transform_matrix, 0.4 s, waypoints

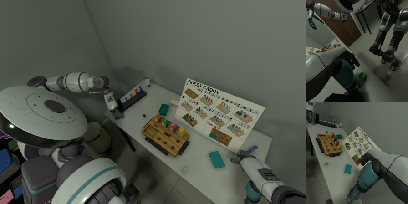R 452 -565 1066, 0 1 -100, 83 56 0, 119, tips 21 -14 152, 30 130 154, 6 130 155. L 446 226 854, 0 -1 -100, 30 95 -1, 49, tips 21 -23 153, 34 -93 155, 9 -93 154. Camera 221 -454 1634, 45 50 -74, 63 -76 -13
right matrix: -0.557 0.831 0.000 0.452 0.831 0.557 0.007 -0.565 0.006 0.004 -1.000 1.066; gripper: 0.119; thumb: 0.021 -0.014 0.152; index: 0.030 0.130 0.154; middle: 0.006 0.130 0.155
left matrix: -0.954 0.301 0.001 0.446 0.301 0.953 -0.011 0.226 -0.004 -0.010 -1.000 0.854; gripper: 0.049; thumb: 0.021 -0.023 0.153; index: 0.034 -0.093 0.155; middle: 0.009 -0.093 0.154

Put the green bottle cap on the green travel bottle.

right matrix: -0.557 0.831 -0.004 0.453 0.831 0.557 0.006 -0.566 0.007 0.000 -1.000 1.064
left matrix: -0.963 0.269 0.003 0.445 0.269 0.963 -0.001 0.234 -0.003 0.000 -1.000 0.849; gripper: 0.050; thumb: 0.022 -0.023 0.153; index: 0.034 -0.093 0.154
